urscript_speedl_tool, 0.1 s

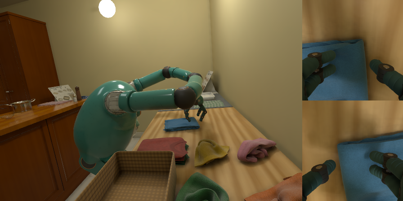R 223 317 930, -9 100 1, -98 -9 15, 50, tips 0 -34 145, 12 33 146, -12 33 147. L 238 319 1047, -10 100 1, 96 10 -26, 50, tips 0 34 145, 12 -33 146, -12 -33 147. Base. Camera 1156, -2 18 98, 99 12 0

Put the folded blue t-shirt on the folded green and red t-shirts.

speedl(in_tool([-0.040, 0.004, 0.008, -0.05, 0.00, 0.00]), a=5) # right
rq_move(154) # right
set_thumb([0.000, 0.000, 0.000]) # right
set_index([0.000, 0.000, 0.000]) # right
set_middle([0.000, 0.000, 0.000]) # right
speedl(in_tool([0.001, 0.016, 0.011, 0.06, -0.02, -0.31]), a=5) # left
rq_move(153) # left
set_thumb([0.000, 0.000, 0.000]) # left
set_index([0.000, 0.000, 0.000]) # left
set_middle([0.000, 0.000, 0.000]) # left
set_base([0.000, 0.000, 0.00])
